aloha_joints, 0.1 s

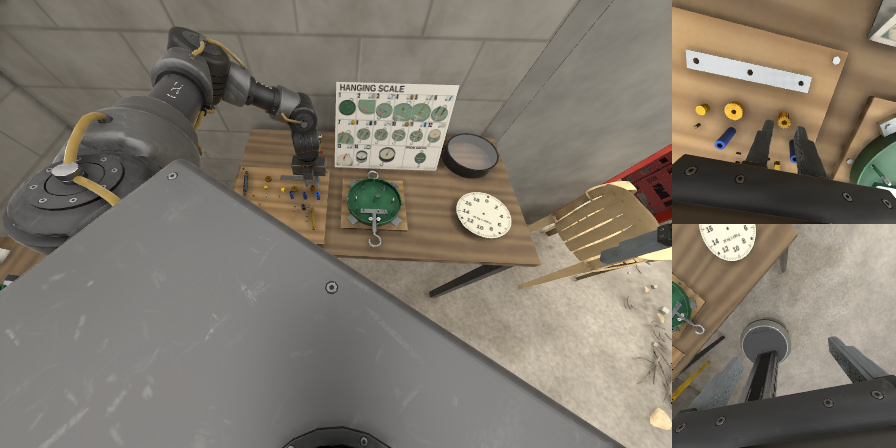R joints -32 146 36 127 -53 28 170, 422 -301 407, 0 0 -100, 0 -100 0, 110. L joints 80 48 -119 91 -54 -7 -17, 477 400 46, 0 0 -100, 52 -86 0, 28. Torso joints 897. Base. Head 34 63. Camera 103 35 724, 37 26 -89, 56 -83 0
[1.392, 0.837, -2.070, 1.587, -0.942, -0.131, -0.290, 0.25, -0.556, 2.540, 0.634, 2.223, -0.917, 0.490, 2.967, 1.00, 0.897, 0.000, 0.000, 0.000, 0.599, 1.101]

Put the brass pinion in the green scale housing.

[1.386, 0.833, -2.070, 1.581, -0.937, -0.133, -0.290, 0.25, -0.556, 2.540, 0.633, 2.223, -0.917, 0.490, 2.966, 1.00, 0.897, 0.000, 0.000, 0.000, 0.598, 1.100]
